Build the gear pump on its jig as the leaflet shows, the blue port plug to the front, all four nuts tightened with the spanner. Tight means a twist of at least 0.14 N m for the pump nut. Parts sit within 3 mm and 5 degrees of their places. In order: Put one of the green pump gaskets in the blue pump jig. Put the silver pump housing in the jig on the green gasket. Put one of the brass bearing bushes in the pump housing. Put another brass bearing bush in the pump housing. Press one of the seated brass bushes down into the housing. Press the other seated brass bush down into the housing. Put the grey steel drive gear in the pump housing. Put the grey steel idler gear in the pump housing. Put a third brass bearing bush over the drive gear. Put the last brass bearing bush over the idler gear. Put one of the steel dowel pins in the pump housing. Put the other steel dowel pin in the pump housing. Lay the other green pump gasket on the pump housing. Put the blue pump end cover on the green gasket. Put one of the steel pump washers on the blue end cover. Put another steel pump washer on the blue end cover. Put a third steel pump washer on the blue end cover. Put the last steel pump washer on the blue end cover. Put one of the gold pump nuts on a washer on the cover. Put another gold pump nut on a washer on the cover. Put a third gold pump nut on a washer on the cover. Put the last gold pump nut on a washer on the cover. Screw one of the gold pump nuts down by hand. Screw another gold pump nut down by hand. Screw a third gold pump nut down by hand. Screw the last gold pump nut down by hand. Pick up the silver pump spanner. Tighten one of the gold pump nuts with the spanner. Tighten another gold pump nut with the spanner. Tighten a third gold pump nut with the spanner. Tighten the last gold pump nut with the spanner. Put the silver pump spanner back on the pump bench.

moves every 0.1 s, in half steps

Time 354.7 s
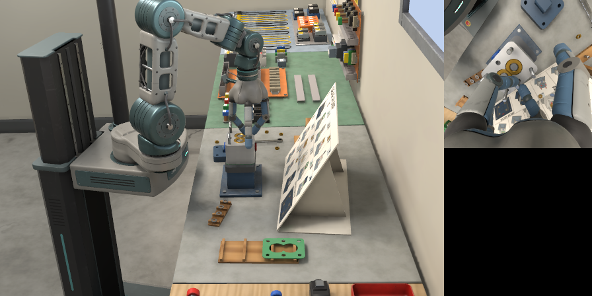C526 R509684651500600500600500495004t500489657i597500656m500512657r402500656e457589613

hold
hold
hold
hold
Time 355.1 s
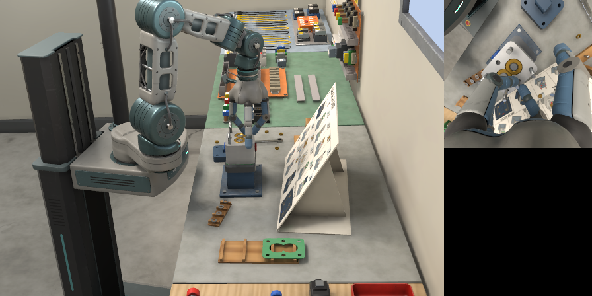C526 R509684651500600500600500495004t500489657i597500656m500512657r402500656e457589613

R500498500
R500492500
R500486500
R500488500
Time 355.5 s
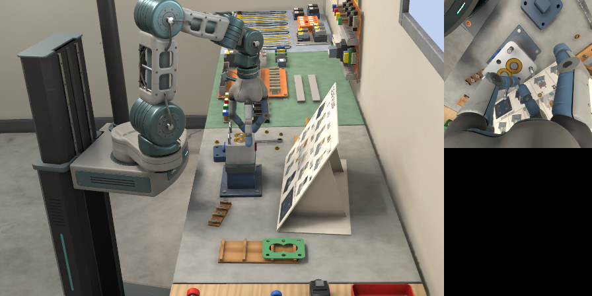C526 R509683651500600500600500495004t500489657i597500656m500512657r402500656e456589612

hold
hold
hold
R500502500
R500506500499500498500
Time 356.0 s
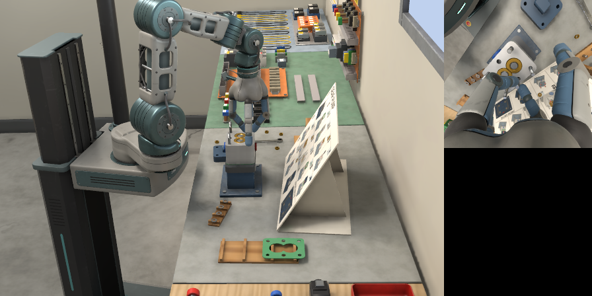C526 R509683651500600500600500495004t500489657i597500656m500512657r402500656e456589612

R501510502
R501510502
R501512502
R501512502
